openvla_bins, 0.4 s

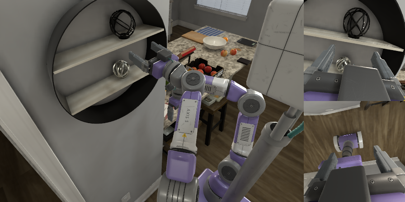R 132 65 987, 1 74 67, 72 -47 51, 94. L -30 -175 659, -69 -58 44, 72 -47 51, 94. Camera 2006, -1 -74 -67

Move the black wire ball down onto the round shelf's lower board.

128 108 110 128 128 128 255 128 108 110 128 128 128 255
